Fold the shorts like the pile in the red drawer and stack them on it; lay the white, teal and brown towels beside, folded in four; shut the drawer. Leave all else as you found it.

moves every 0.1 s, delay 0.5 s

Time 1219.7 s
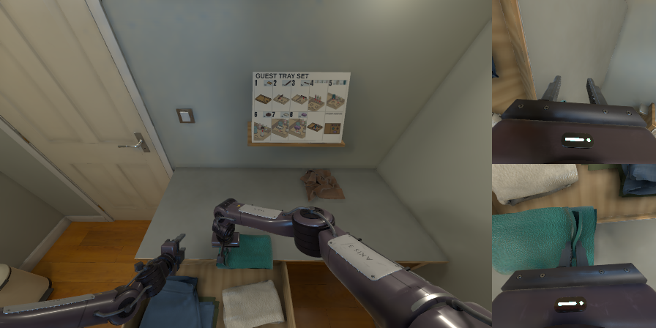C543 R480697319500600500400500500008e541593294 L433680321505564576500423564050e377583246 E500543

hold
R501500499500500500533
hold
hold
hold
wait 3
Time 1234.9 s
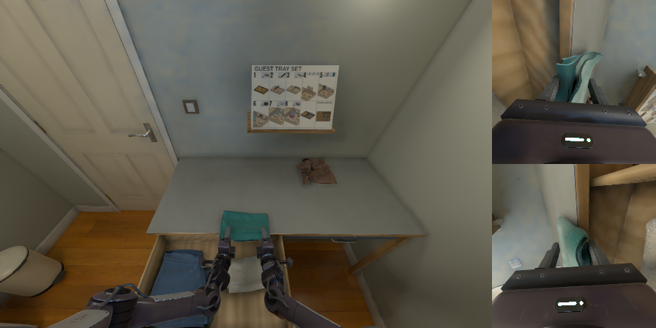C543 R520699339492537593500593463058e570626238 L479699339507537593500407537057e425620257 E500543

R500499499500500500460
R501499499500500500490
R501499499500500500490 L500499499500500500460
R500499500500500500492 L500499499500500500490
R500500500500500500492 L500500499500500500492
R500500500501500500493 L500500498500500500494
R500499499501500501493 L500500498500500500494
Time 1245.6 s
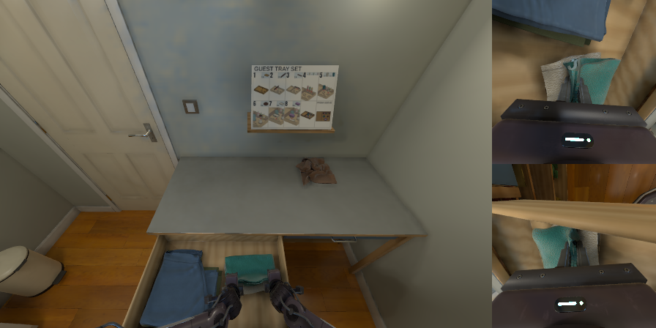C543 R528728300493588547508547412011e583622228 L486727296500588547493453588013e424624240 E500543

R500499498500500500507 L500500498499499500504
R500499497499500500510 L500500497499499500510
R500499497499500500506 L499500496499500500504
R500499497499500500515 L499499496499500500512
R500499497 L500499497
R500499497500500500513 L500499497500500500515
R500499496 L500499497
R499499496 L500499496
R500497494499500500500 L501498493498500500500
R500496491497500500500 L501496491497500500500
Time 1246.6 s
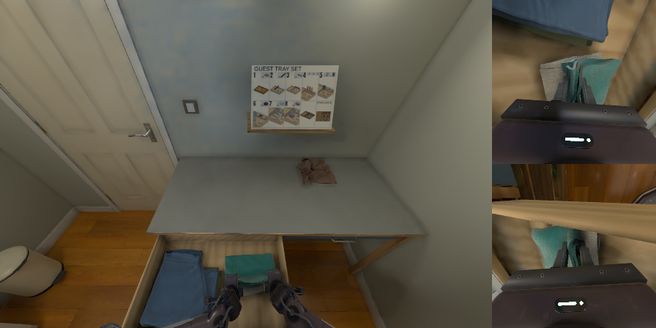C543 R528727299493588546508547412020e584622228 L486727295500588547492453588018e423624239 E500543

R500496489497500500500 L501495490497500500500
R500496489497500500500 L500496489497500500500
R501497488497500499500 L500497489498500500500
R501496490497500500500 L500497489498500500500
R500497494 L501498493498500500500
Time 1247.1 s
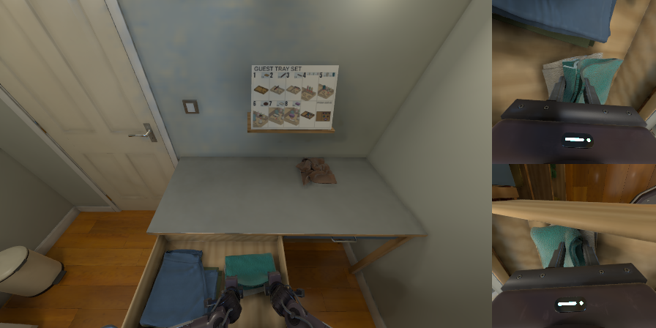C543 R528727297492589546508546412033e585621227 L486727293500589546492455589033e423624238 E500543

R500499498
L500499500
hold
hold
R500487497499501500503 L500487498500501499500
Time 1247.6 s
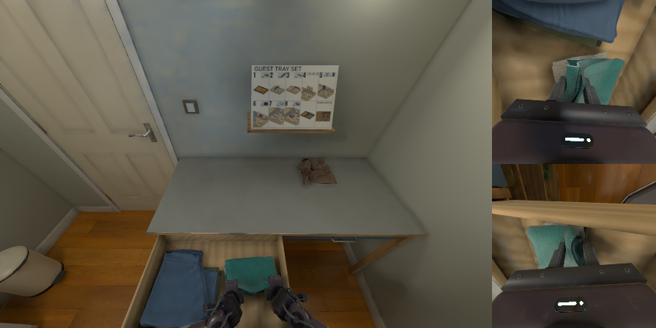C543 R528725291493591540508541409033e587620224 L486725288500591541492459591033e420623236 E500543

R500475494499502500500 L499475497499502499503
R501472493499502500500 L498471497498503499500
R501472496498502500505 L497471500498503499505
R505471509 L490471511499502499500
R508471521500501500500 L484472523
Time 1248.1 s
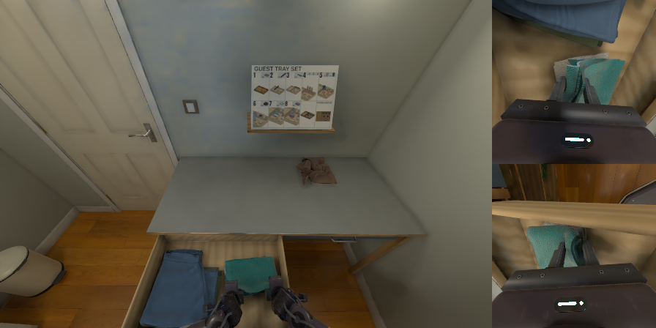C543 R528725291493591540508540409033e588620224 L486725287500592540492460591033e420623236 E500543

R509471526500501500500 L481472529500501500500
R509471527500501500503 L481471528500502500503
R510471526500502500500 L481471527
R510471525 L481471528501501500500
R509471525500501500500 L481471528
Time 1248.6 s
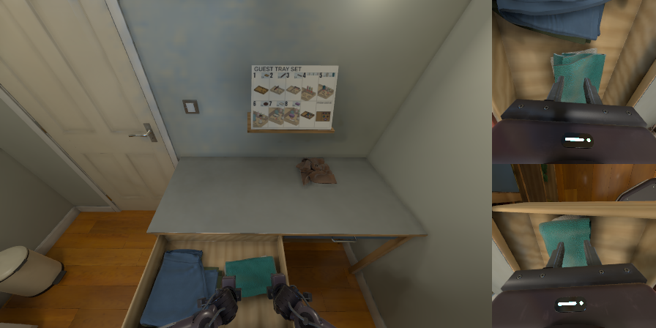C543 R530710291494593537505538407038e594615221 L484709289503593538496463593038e410619236 E500543

R509471526500501500503 L481470528500501500503
R510470526500502501500 L481471528500502500500
R509472524 L482473526
R506484514 L489483515
L497495504
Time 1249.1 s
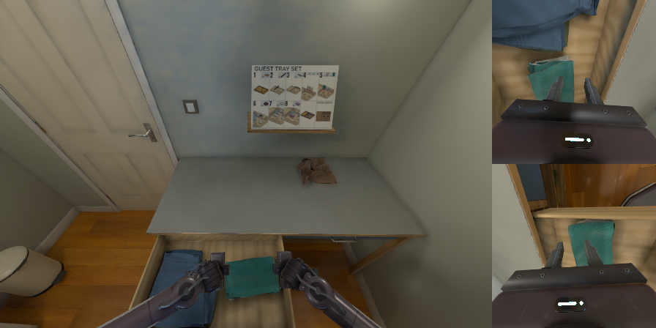C543 R535693306495593537502538407041e596614222 L474693305505592538498462593041e402614233 E500543

R500499499
hold
hold
hold
B500498500
